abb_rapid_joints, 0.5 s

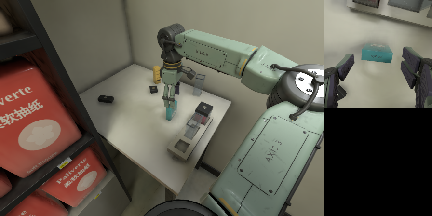R joints 35 111 -86 98 -70 95 160, 705 128 119, -1 -8 -100, -100 10 0, 84. Torso joints 618. Base. Head 18 45. Camera 234 26 531, 68 22 -70, 31 -95 0
MoveAbsJ [34.6,111.1,-86.4,98.2,-70.2,95.0,159.9], vmax, fine, tool0;
g_MoveTo 83.8;
Set_torso [618.3];
Set_base [0.0,0.0,0.0];
Set_head [18.2,44.5];

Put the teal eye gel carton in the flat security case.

MoveAbsJ [34.1,110.9,-87.5,97.7,-70.0,93.5,165.5], vmax, fine, tool0;
Set_head [18.3,44.5];
